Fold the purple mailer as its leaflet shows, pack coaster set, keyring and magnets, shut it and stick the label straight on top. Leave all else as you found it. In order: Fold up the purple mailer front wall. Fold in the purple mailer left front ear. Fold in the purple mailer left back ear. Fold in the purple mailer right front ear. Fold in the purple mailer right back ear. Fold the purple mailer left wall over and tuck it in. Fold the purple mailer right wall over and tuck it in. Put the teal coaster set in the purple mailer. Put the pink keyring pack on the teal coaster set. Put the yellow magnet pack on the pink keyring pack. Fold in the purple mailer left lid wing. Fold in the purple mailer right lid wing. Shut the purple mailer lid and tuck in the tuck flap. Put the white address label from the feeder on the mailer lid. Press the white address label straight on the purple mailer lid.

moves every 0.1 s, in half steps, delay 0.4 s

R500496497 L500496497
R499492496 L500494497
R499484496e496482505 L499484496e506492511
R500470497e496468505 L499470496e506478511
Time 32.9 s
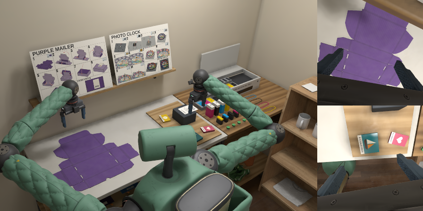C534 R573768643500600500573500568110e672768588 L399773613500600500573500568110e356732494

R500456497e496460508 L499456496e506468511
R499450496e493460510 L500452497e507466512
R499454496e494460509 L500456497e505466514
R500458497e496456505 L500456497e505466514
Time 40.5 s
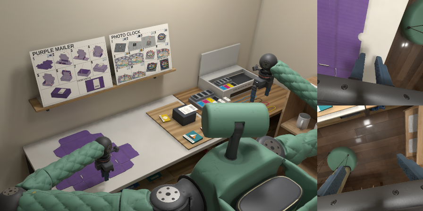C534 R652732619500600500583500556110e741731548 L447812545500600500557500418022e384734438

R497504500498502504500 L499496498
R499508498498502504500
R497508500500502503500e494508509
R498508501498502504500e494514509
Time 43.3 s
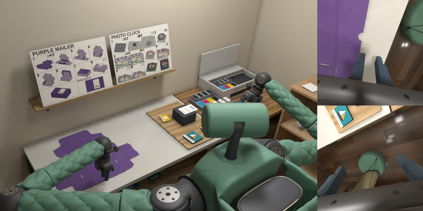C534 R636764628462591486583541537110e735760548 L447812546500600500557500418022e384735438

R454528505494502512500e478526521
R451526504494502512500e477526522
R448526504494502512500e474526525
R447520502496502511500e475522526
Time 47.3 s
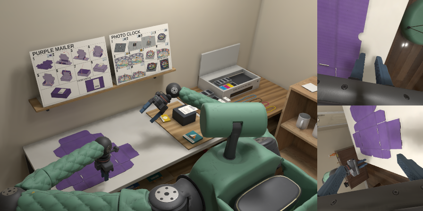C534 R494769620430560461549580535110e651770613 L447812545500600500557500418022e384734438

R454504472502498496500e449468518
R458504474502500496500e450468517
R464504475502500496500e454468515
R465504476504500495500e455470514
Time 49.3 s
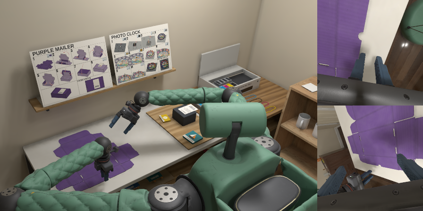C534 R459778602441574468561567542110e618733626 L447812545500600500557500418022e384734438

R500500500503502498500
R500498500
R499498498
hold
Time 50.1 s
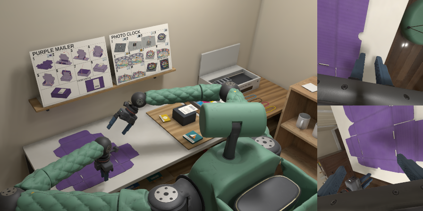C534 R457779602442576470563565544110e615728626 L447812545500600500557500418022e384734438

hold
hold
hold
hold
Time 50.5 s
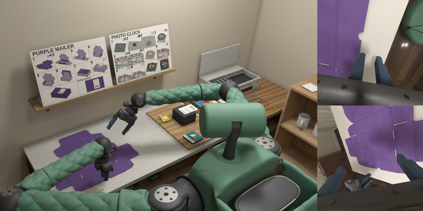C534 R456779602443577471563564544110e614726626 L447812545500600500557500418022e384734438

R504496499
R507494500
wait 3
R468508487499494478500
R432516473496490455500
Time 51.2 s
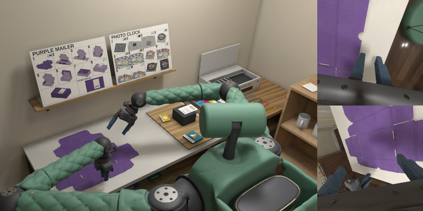C534 R457779602443577471563564544110e615726626 L447812545500600500557500418022e384734438

R412518463496488445500e309488468
R416518465498488447500
R426516468498488451500
R434514472498490454500
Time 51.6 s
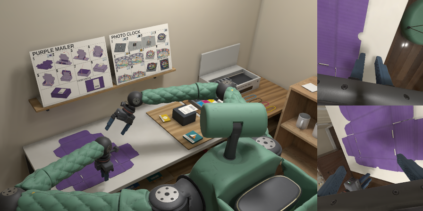C534 R450781599457584467570554546110e599723625 L447811545500600500557500418022e384734438

R440518473498490457500
R444524475498490461500e338514407 Le500504507
R448540477499492466500
R453566480500492470500
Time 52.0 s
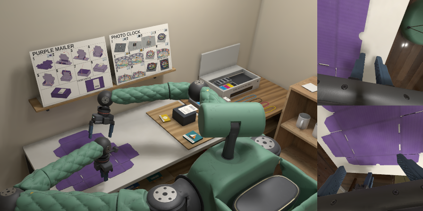C534 R432786593495593462582526551110e563721614 L447812545500600500557500418022e384734438

R469586486499494478500
R490588493500498490500e436564435
R506566501
R508530501
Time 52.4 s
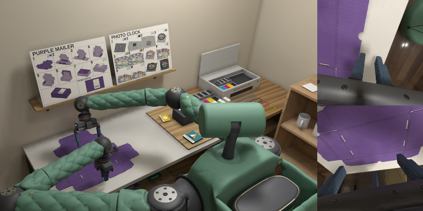C534 R420795588522589461582504557110e534725596 L447812545500600500557500418022e384734438

hold
hold
hold
hold
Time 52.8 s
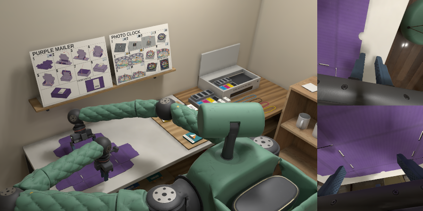C534 R418810587527588461582500558110e528733591 L447812545500600500557500418022e384734439

hold
L506496501
hold
hold
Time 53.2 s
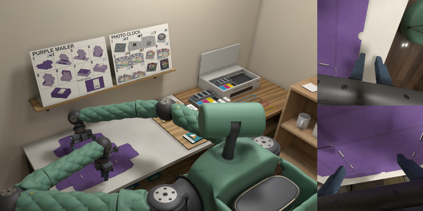C534 R418809587527588461582500558110e527733591 L447812545500600500557500418022e384734438

hold
hold
R505536496 L504536499
R506572495 L506570501
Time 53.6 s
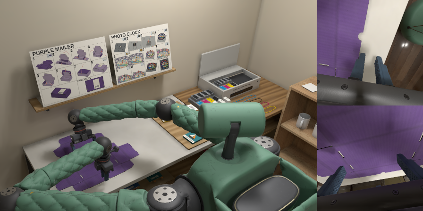C534 R418809587527588461582501557110e528733591 L447812545500600500557500418022e384734439

R506568495 L502564503
R504534499 L499532506
R504520499503500500500 L498512507
R505514496 L496500508504500502500
R505516496e477518472 L494494509514500509500
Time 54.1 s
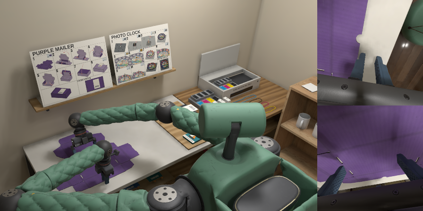C534 R419820587527588461582500557110e527741589 L447821545500600500557499418022e385739440

L496486508526500518500e498496484
L494484509541498532500
L492480513554498539500
L489478518558500541500
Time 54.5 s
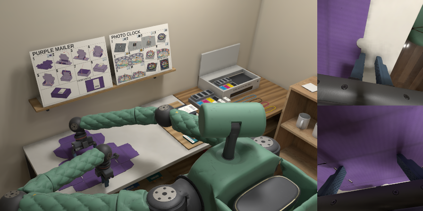C534 R418822587527589462582500557110e526741588 L447824547499600502557502418021e385740440

L486472521557500540500
L482466529539500526500
L476462535514500509500e499490506
L473464540487500492500e496464528
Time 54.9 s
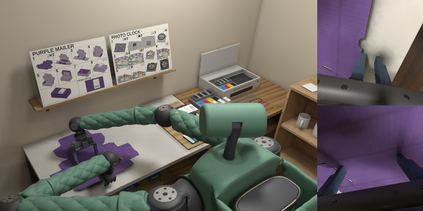C534 R418822587527589462582500557110e525741587 L445821548476591534553541426019e385743432

L470474543466500478500e497456542
L468486544454500469500e500458557
L471488544452500466500e502466563
L474496539455500466500e506482565
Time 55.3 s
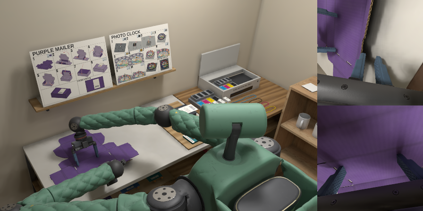C534 R418822588526589462582500557110e525741587 L442814554465579551545562436021e384741432

L480500533461500472500e508494561
L491480514474500482500e507494542
L508456491486500491519e501482514
L528454461491500494500
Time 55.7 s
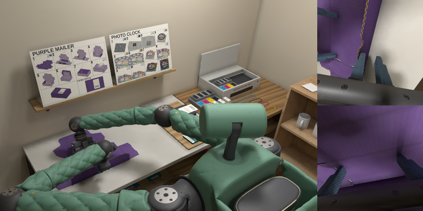C534 R418822588527589462582500557110e525741587 L435812563485596522555526421021e385734444

L541466444491500494500
L533482458494500495500
L515492484
hold
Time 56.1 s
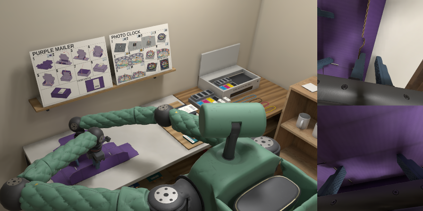C534 R418822588527588462582500557110e525741588 L434808564497600504557505418032e385730447

hold
hold
hold
L492502516
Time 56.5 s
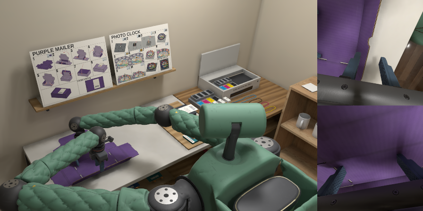C534 R418822588527589462582500557110e525741588 L439805557500600501557500418040e385730445

L482510533500500500516
L483528530
L490542517500500500510
L492542513e507522522
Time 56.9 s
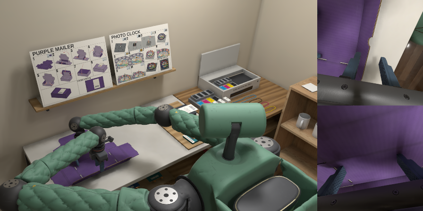C534 R418822588527589462582500557110e525741588 L439805558500600501557500418040e385730446

L491534514500500500474e506514521
L493520510
L496510505500500500469
hold
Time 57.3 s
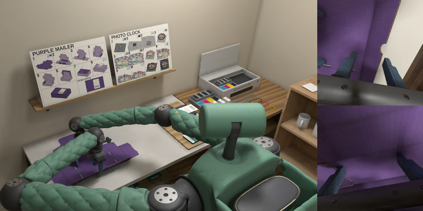C534 R418822588527589462582500557110e525741588 L435813563501600500557500418051e386734450

L503498500
L503498500
hold
hold
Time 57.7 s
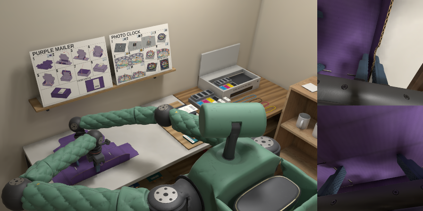C534 R418822588527589462582500557110e525741588 L434816565501600500557500418003e386735451

R505484496
R511458502 L510498503
R545456516 L545498514
R583474528500502500500e563486558 L584496525
R601488534e576490561 L601496532
R600492533e571498552 L598496531500502500500
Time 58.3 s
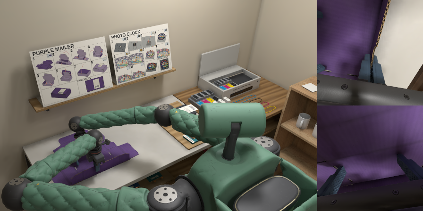C534 R418819588527588462582500557110e527739589 L434816565501600500557500418002e386735451

R589496528e563506540 L588498527
R582498526e558504534 L581498524
R578498524500502500500e558504531 L577498522
R572496523e555504526 L572498523498502501500
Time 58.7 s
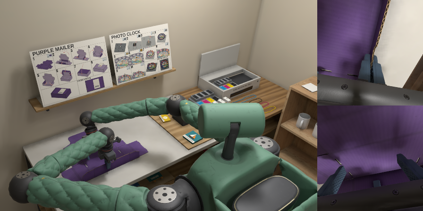C534 R437816594526589462582500557110e546734605 L453816572500600500557500418002e390737464

R568498521e544506522 L568498521
R558498517e534508515 L556498518
R533498510e511512504 L532498509
R511496502e492512496 L511498502
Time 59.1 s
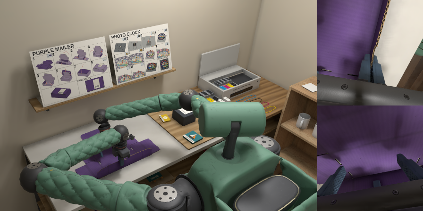C534 R454816600526589462583500556110e563732614 L470816577500600500557500418002e395738477

R502498496499500498500e484514492
hold
hold
hold
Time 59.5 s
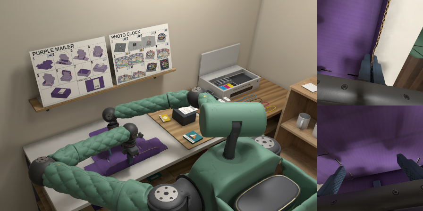C534 R462816602526589462583500556110e570731617 L477816579500600500557500418002e398740483

R503498500
L503498498
hold
hold
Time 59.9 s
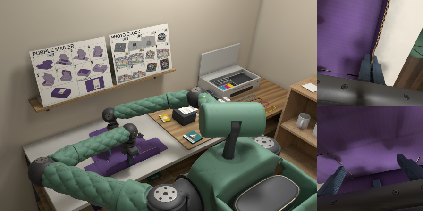C534 R462816602526588461583500556110e570731617 L477816579500600500556500417002e398739483

hold
L502498499500500500538
hold
hold
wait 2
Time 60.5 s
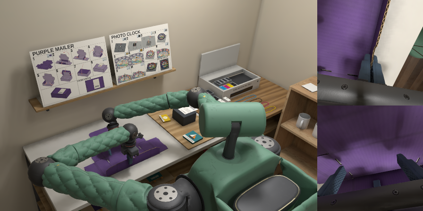C534 R462816602526588461583500556110e570731617 L477816579500600501556500417003e398740483

hold
L506484495500500500515
L512462489
R503502498 L508444477499488496503
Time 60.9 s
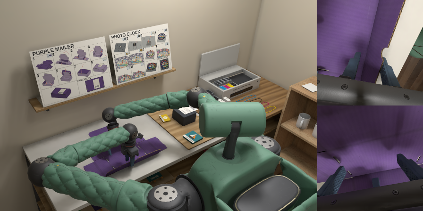C534 R462816602526588461583500556110e570731617 L477816579500600500556500417040e398740483

R503514498 L498436461500466487500e478484457
R512516499516500511500 L485448454502442479477
R529510498542500526500 L473472450502424473500
R542500499559500538500e573440528 L467492450502416469489
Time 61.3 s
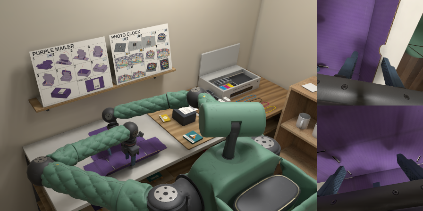C534 R462816602526588461583500556110e570731617 L478810577502600500559499419055e397737481

R545498496565500544500 L466498451502412469500
R535502496551498534500 L462498453502412469489
R517516500522498516500 L462500453503414468500e485520384
R502526503505500504500 L459508456503414468489
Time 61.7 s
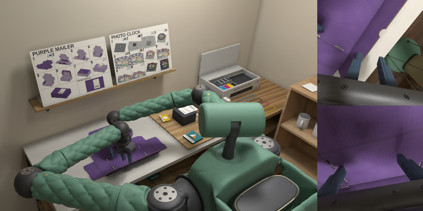C534 R467820602511599487583499556110e581724621 L472803566519598508591485460022e389739460

R500528503 L460518457503414468500
R503520500 L468542467502432473500
L480574483504464482500
L483576510503486490500
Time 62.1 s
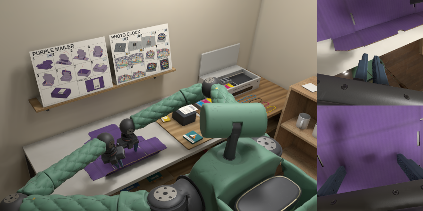C534 R471823602495599510583499556110e588720623 L464803556531591527590463522000e385743432

L479544538e503520530
L477508552497502500500
L478480554492508496500
L489466556490510490500
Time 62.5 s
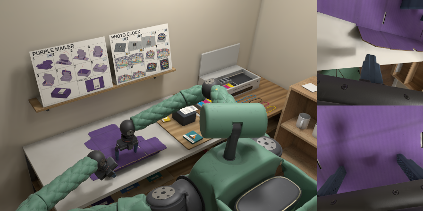C534 R471823602494599509583500556110e589721623 L457817552533586539571450549000e386750419

L510468560490510487500
L530474557494508485500
L549484548497508482500
L558500531496508485500e512522556
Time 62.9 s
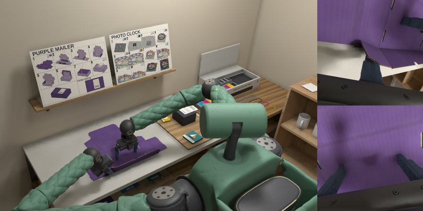C534 R471823602494599509583500556110e588721623 L453816564539586534571449548000e386750429

L558510514497506492500
L553514500496504495500
L540514490
L525510486
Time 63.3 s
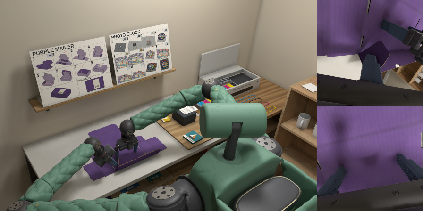C534 R471823602494599509583500556110e588721623 L461813574550582527568443546000e388754442

L513506490
L493494500504496502500
L464480512510492507500
L433472518505492516500
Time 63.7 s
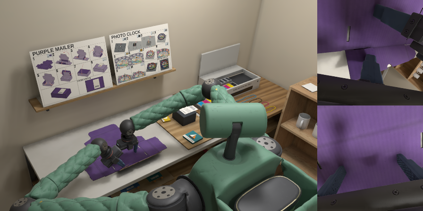C534 R471823602494599509583500556110e588721623 L470816573553581525568442546000e389756445

L408472521492496526500e493458520
L396484508481498532500e494448532
L391496482476500535500
L393506458475500536500
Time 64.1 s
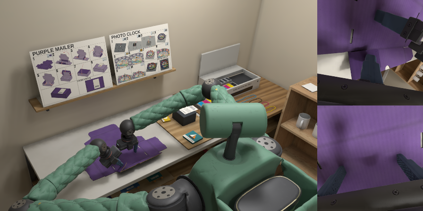C534 R471823602494599509583500556110e588721623 L462813575546583530569445547000e388754443

L398512444475500536500
L407514440476500535500e495468496
L418512444478500531500
L440510460484500525500
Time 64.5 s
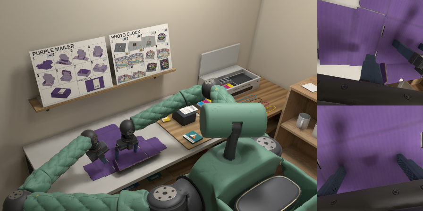C534 R471823602494599509583500556110e588721623 L438813572524596516579471553000e386743444

L473504480
hold
L502498499498500501500
hold
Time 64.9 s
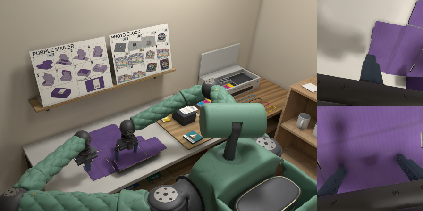C534 R471823602494599509583500556110e589721623 L420816561502600502583498556000e385737441

hold
L499518508
L494540515
L498540514
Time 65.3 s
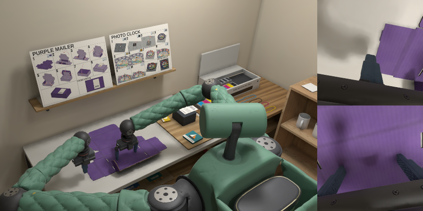C534 R471823602494599509583500556110e589721623 L419816561500600500583500556000e385737441

L506526508
L512510506
L515502506502500499500
L515494506508500487500
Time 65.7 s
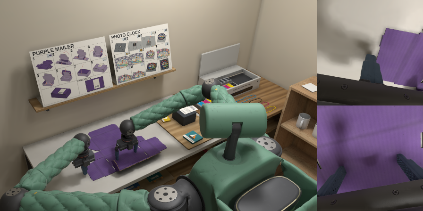C534 R471823602494599509583500556110e589721623 L418823563500600500583500556000e385741444

L511486504517500472500e496510465
L511478504530500457500
L515474506541500444500
L519472508543500438500
